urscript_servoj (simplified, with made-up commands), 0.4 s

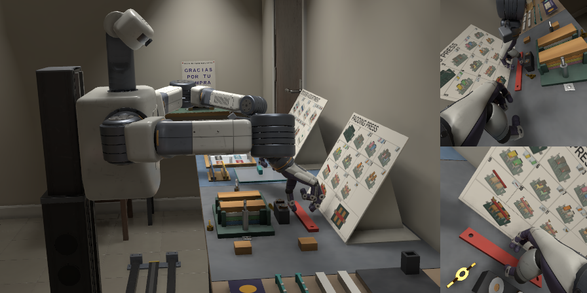R joints 93 20 -105 107 51 -76 95, 535 7 831, 0 0 -100, 100 4 0, 36, tips 15 23 124, 23 74 125, 6 72 125, -10 40 65, -22 39 59. L joints 98 70 -101 117 101 -50 -17, 476 217 888, -1 -1 -100, -50 86 0, 17, tips 17 -24 106, 17 -70 108, 6 -43 75, -10 -41 66, -21 -39 60. Torso joints 591. Base. Camera 213 -1449 1328, 6 98 -21, 100 -7 -3
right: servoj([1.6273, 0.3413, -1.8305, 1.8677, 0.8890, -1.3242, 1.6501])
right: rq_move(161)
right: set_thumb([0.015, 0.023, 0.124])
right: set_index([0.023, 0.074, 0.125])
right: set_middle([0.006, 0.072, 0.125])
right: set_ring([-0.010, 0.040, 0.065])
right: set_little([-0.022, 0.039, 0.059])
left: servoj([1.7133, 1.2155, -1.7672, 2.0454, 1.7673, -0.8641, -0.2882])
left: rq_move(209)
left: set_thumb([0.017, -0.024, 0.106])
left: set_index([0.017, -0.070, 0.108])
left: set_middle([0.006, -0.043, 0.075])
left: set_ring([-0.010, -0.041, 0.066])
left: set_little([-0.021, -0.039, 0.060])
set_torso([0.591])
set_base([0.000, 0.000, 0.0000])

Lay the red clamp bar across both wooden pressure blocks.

right: servoj([1.5995, 0.3374, -1.8450, 1.8570, 0.8556, -1.3120, 1.6613])
right: rq_move(156)
right: set_thumb([0.015, 0.021, 0.124])
right: set_index([0.023, 0.073, 0.125])
right: set_middle([0.006, 0.073, 0.125])
right: set_ring([-0.010, 0.040, 0.066])
left: rq_move(210)
left: set_ring([-0.010, -0.041, 0.067])
set_base([0.000, 0.000, -0.0004])
